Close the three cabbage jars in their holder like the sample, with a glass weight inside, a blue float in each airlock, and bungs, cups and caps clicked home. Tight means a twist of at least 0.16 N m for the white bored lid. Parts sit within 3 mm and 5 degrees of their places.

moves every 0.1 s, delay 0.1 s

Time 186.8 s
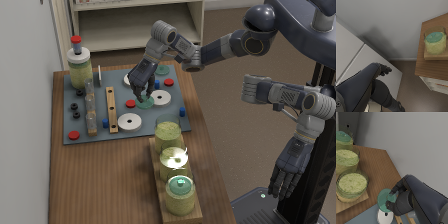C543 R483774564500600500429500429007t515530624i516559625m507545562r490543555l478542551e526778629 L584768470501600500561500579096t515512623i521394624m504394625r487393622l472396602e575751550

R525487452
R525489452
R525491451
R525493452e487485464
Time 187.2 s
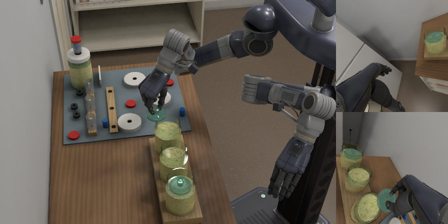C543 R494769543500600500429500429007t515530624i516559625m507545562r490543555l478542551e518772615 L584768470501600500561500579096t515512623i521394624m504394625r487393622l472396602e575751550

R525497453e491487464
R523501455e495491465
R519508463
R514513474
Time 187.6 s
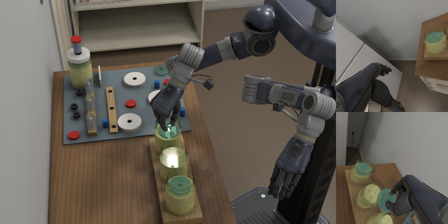C543 R504768522500600501429500429007t515530624i516559625m507545562r490543555l478542551e514767599 L584768470501600500561500579096t515512623i521394624m504394625r487393622l472396602e575752550

R509512486
R504508495
R502505500
R501502501
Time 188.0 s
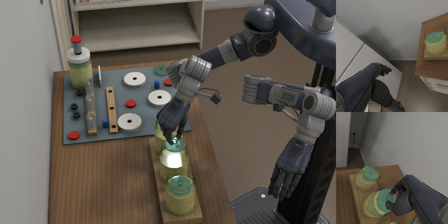C543 R508773514500600500429500429007t515530624i516559625m507545562r490543555l478542551e515769594 L584768470500600500561500579096t515512623i521394624m504394625r487393622l472396602e575751550

hold
hold
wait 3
R501500501
hold
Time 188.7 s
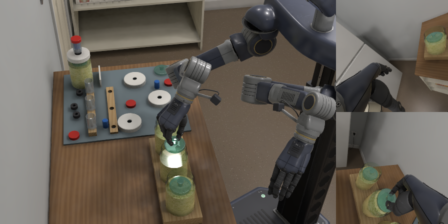C543 R507774514500600500429500429007t515530624i516559625m507545562r490543555l478542551e515769594 L584768470500600500561500579096t515512623i521394624m504394625r487393622l472396602e575751550

R501499500
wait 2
R501502500
R500506500
R500510500
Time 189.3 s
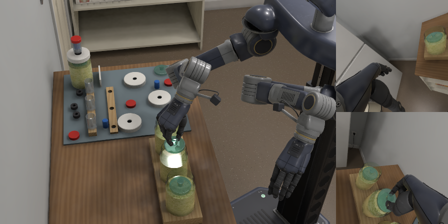C543 R507774514500600500429500429007t515530624i516559625m507545562r490543555l478542551e515770594 L584768470500600500561500579096t515512623i521394624m504394625r487393622l472396602e575751550

R501513500
R502516500
R502517500
R501516500
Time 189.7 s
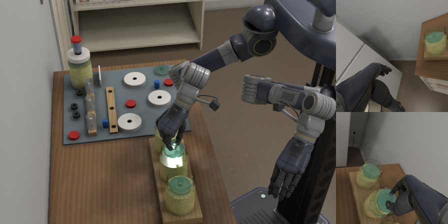C543 R507780514500600500429500429007t515530624i516559625m507545562r490543555l478542551e517774596 L584768470501600500561500579096t515512623i521394624m504394625r487393622l472396602e575751550

R501512500
R501508500e501503506
R502504500e500501504
hold
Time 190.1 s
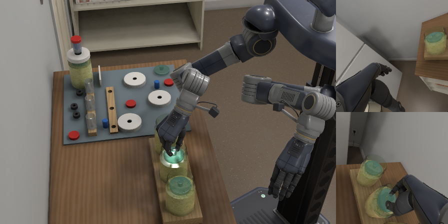C543 R507786514500600500429500429007t515530624i516559625m507545562r490543555l478542551e519777598 L584768470500600500561500579096t515512623i521394624m504394625r487393622l472396602e575751550

hold
R501499500t500512497i502490497
hold
R501500500t500509498i501492498
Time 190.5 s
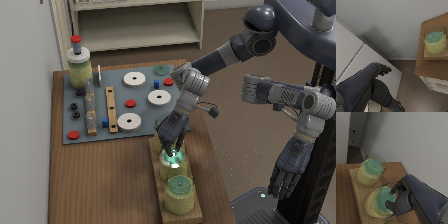C543 R507787514500600500429500429007t515530624i516559625m507545562r490543555l478542551e519777599 L584768470500600500561500579096t515512623i521394624m504394625r487393622l472396602e575751550

Rt501503499i500497499
R502499501t501499500i499500500
Rt501498500i500502500
Rt501497500i500503500
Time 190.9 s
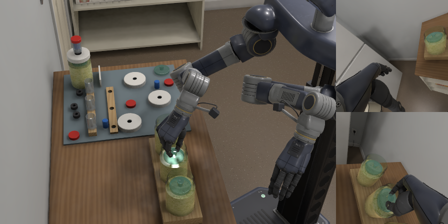C543 R507787514500600500429500429008t515529624i515560626m507545562r490543555l478542551e519777599 L584768470500600500561500579096t515512623i521394624m504394625r487393622l472396602e575751550

Rt501496500i500504500
Rt500496500i500506500m500499505r500498504l500498504
Rt499499500m500499504l500499503
Rt499499500m499499507r500498507l501498506
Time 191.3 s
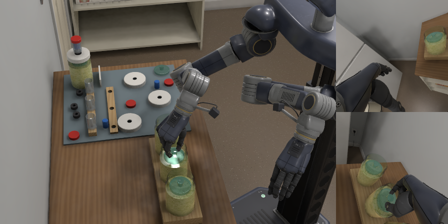C543 R507787514500600500429500429013t516526624i516565626m507544564r490543556l478541552e519777599 L584768470501600500561500579096t515512623i521394624m504394625r487393622l472396602e575751550

Ri499502500m499500503r500500504l501500503
Rt499498500i499502500r500500502l500500503
Ri499502500m500500502r500500502l500500502
R502498500t499497501i499503500
R502493500t500496501m500500502r500500502
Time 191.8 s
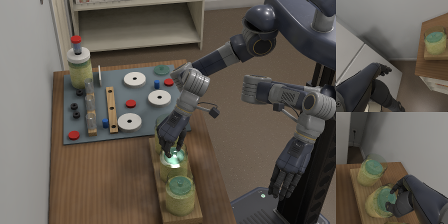C543 R507787514500600500429500429013t515527624i515567625m506543569r490541563l478540557e519777599 L584768470500600500561500579096t515512623i521394624m504394625r487393622l472396602e575751550

R502486500m500500502r500500502l500500501
R501480500t500498500i500501500m500500502
R502476500t500501500i500499500m500500502r500499501
R501474500m500501502l501499501
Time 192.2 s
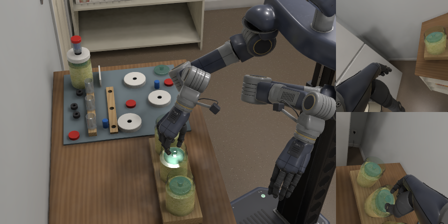C543 R507781514500600500429500429018t515524625i515570625m506543572r490541565l478540559e518774597 L584768470500600500561500579096t515512623i521394624m504394625r487393622l472396602e575751550

R501475500
R501477500i500499500
R502480500
R502487500e496491497
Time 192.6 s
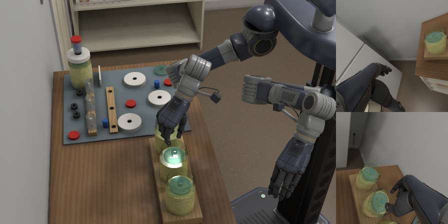C543 R507771514500600500429500429016t515525625i515569625m506544574r490540566l479539560e515768593 L584768470500600500561500579096t515512623i521394624m504394625r487393622l472396602e575752550

Re498496500
hold
hold
hold
B500501500
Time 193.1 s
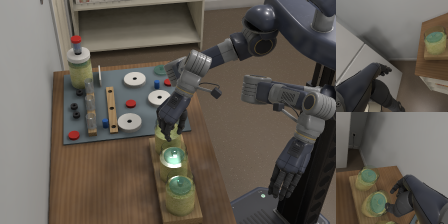C543 R507768514500600500429500429016t515525625i515569625m506544574r490540566l479539560e514766592 L584768470500600500561500579096t515512623i521394624m504394625r487393622l472396602e575751550

B497509500
B492523500
B488537500
B485546500
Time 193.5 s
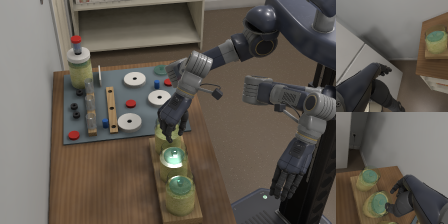C543 R510768513501600500429500429016t515525625i515569625m506544574r490540566l479539560e517766589 L586768468501600499561500579096t515512623i521394624m504394625r487393622l472396602e579751547

L506500496501500501500 B484549500
B485546500
L497499503 B488536499
B493521499
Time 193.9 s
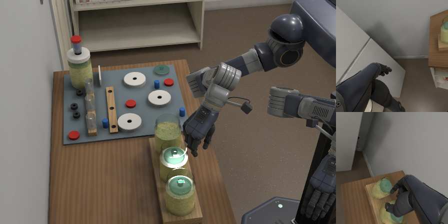C543 R529767497500600501429500429016t515525625i515569625m506544574r490540566l479539560e534765575 L606768452500600501561500579096t515512623i521394624m504394625r487393622l472396602e595751533

hold
hold
hold
hold
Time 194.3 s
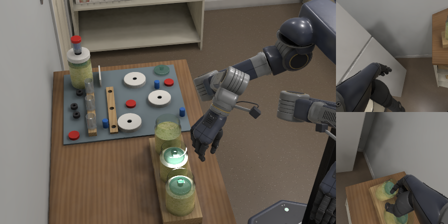C543 R532768494500600500429500430016t515525625i515569625m506544574r490540566l479539560e538766572 L608768450500600500561500579096t515512623i521394624m504394625r487393622l472396602e600752530

hold
hold
hold
hold
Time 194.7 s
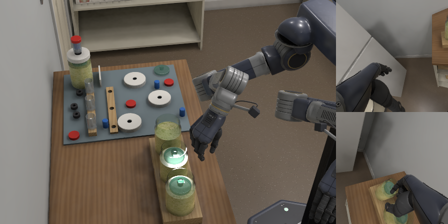C543 R532768494500600500429500429016t515525625i515569625m506544574r490540566l479539560e538766572 L609768450500600500561500579096t515512623i521394624m504394625r487393622l472396602e599751530

R499495508t500499500i500501500
R498490516
R496490528e494490529
R493494540500501500500e493484549
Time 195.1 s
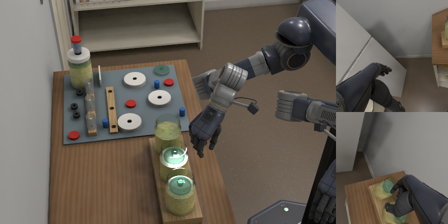C543 R531766498500600500429500429017t515524625i515569625m506544574r490540566l479539560e538765574 L608768450500600500561500579096t515512623i521394624m504394625r487393622l472396602e599751530

R491499549500502500500e499486560
R490503553e508498557
R490505554e517512550
R490506553500501499500e522519544
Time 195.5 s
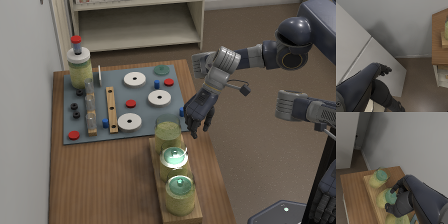C543 R527765518500600500428500431018t515524625i515570625m506544574r490540566l479539560e538761598 L608768450500600500561500579096t515512623i521394624m504394625r487393622l472396602e599751530

R490507552e526519540
R490508552501501500500e529519537
R490508553e532519533
R491509553500501500500e533518529
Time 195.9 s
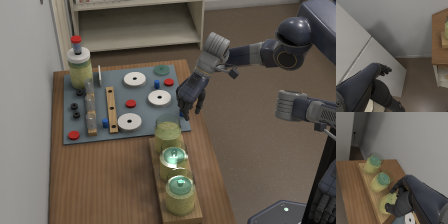C543 R522768541500600500427500432018t515524625i515570625m506544574r490540566l479539560e549769616 L608768450500600500561500579096t515512623i521394624m504394625r487393622l472396602e599751529

R490510552500502500500e534517525
R490510552e533515520
R490510552501501500500e531513517
R490511552e529511514
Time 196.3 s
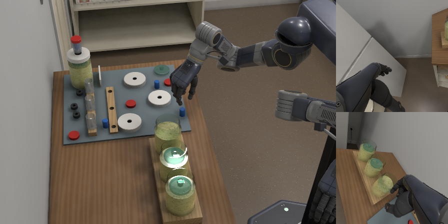C543 R517773565500600499426500433018t515524625i515570625m506544574r490540566l479539560e565778628 L608768450500600500561500579096t515512623i521394624m504394625r487393622l472396602e599751529

R491511552501501500500e527509511
R491512552501502500500e524507509
R490512552e519506506
R490512552500501500500e514506503
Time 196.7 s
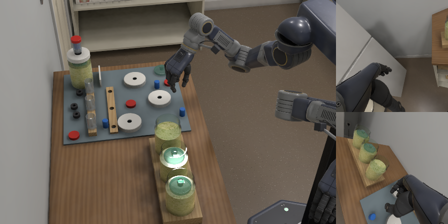C543 R512778588500600500424500435018t515524625i515570625m506544574r490540566l479539560e577782633 L608768450500600500561500579096t515512623i521394624m504394625r487393622l472396602e599751529

R490513552
R490513552501501500500
R490513552501502501500
R491514551
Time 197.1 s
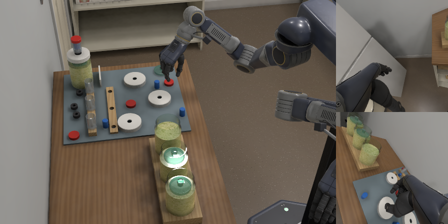C543 R507785611501600499424500436018t515524625i515570625m506544574r490540566l479539560e582783635 L608768450500600500561500579096t515512623i521394624m504394625r487393622l472396602e599751529

R491515551501501500500
R491515551501501500500e500487510
R490516551e499486510
R491517550500502501500e495485509
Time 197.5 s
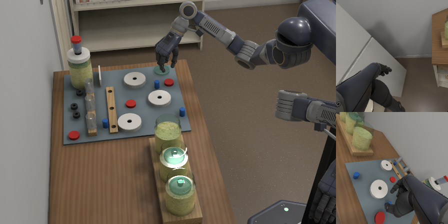C543 R502792634500600500422500437018t515524625i515570625m506544574r490540566l479539560e584780638 L608768450500600500561500579096t515512623i521394624m504394625r487393622l472396602e599751529

R491518548
R491519546501501500500
R492519539501501500500
R494518530
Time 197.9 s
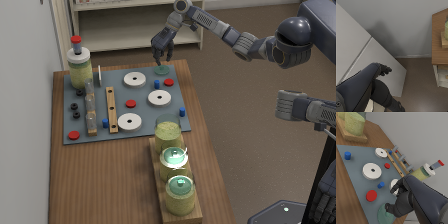C543 R498800656501600499421500438018t515524625i515570625m506544574r490540566l479539560e580772641 L608768450500600500561500579096t515512623i521394624m504394625r487393622l472396602e599751529

R497514518
R500510508
R501505503
R501501501
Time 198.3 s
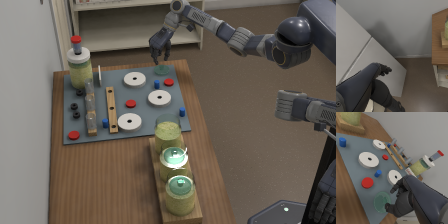C543 R496807666500600499421500439018t515524625i515570625m506544574r490540566l479539560e576768642 L608768450500600500561500579096t515512623i521394624m504394625r487393622l472396602e599751529

hold
hold
R501499499
hold
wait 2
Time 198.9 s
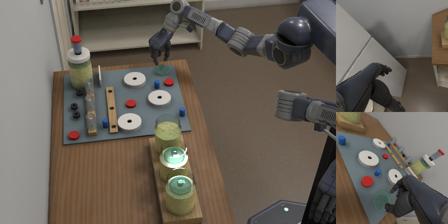C543 R496808666500600500421500439018t515524625i515570625m506544574r490540566l479539560e576768642 L608768450500600500561500579096t515512623i521394624m504394625r487393622l472396602e599751529

hold
R502499499
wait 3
R502503498
R502508498
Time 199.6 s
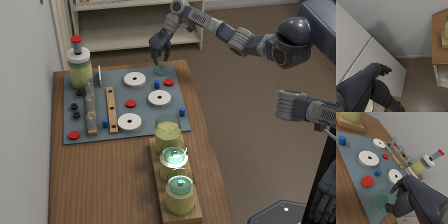C543 R496808666500600500421500439018t515524625i515570625m506544574r490540566l479539560e576768642 L608768450500600500561500579096t515512623i521394624m504394625r487393622l472396602e599751529

R502511499
R502512499
R501510499
R501506500
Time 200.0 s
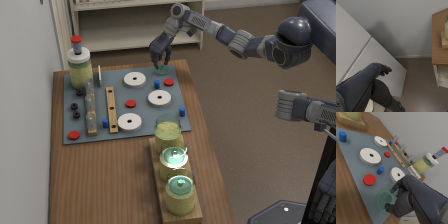C543 R496813665500600500421500439018t515524625i515570625m506544574r490540566l479539560e576771641 L608768450500600500561500579096t515512623i521394624m504394625r487393622l472396602e599751529

R501502500
hold
R502499499
hold
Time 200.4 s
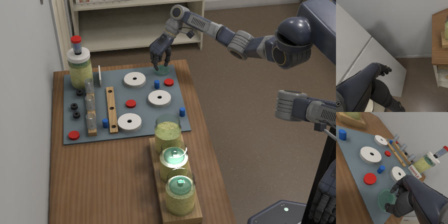C543 R496815665500600500421500439018t515524625i515570625m506544574r490540566l479539560e576771640 L608768450500600500561500579096t515512623i521394624m504394625r487393622l472396602e599751529

hold
R501499500
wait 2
R501500499t500506500i500496500
R501501500t500507500i500495500
Ri500495500
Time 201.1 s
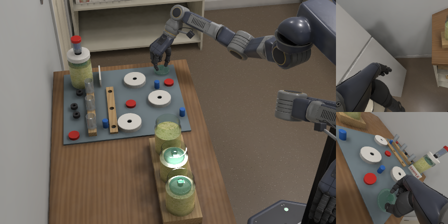C543 R496815666500600500421500439016t515525625i515569625m506544574r490540566l479539560e576771640 L608768450500600500561500579096t515512623i521394624m504394625r487393622l472396602e599751529

Rt500505500i500495500
Rt500501500i500495500
Ri500494500
Rt500503499i500498500
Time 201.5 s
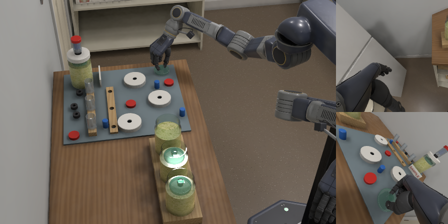C543 R496815666500600500421500439008t515530625i515563626m506544574r490540566l479539560e576771640 L608768450500600500561500579096t515512623i521394624m504394625r487393622l472396602e599751529

R501499499t501508498i501495498m500500499l500500499
R502494497t501513497i501492497m500500497r500500497l500500497
R502487493t501515496i502489496l501500497
R503481485t501513496m500500497r500500497
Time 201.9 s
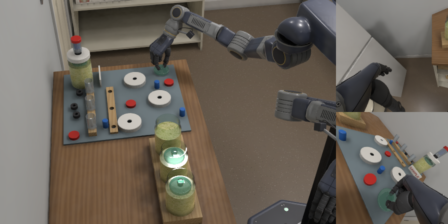C543 R496814665500600500421500439005t515532625i515561625m506544572r490540564l479539558e576771640 L608768450500600500561500579096t515512623i521394624m504394625r487393622l472396602e599751529

R503477476i502488496m500500497r500500497l501501497e510507500
R503474467m500500497e511509499
R504473460500500500500m500500497r500500497l500500498
R504475456m500500497r500500497l500500498
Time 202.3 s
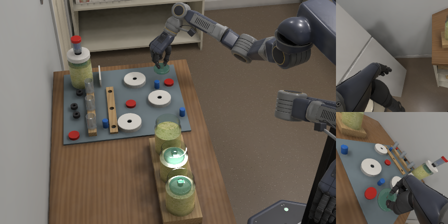C543 R497804653500600500421500439005t515533624i516561625m507544569r490540561l479540555e580775640 L608768450500600500561500579096t515512623i521394624m504394625r487393622l472396602e599751529

R504476454
R503477453m500500497r500501498l500501498
R503478453
R504479453m500500497r499501499e496503496
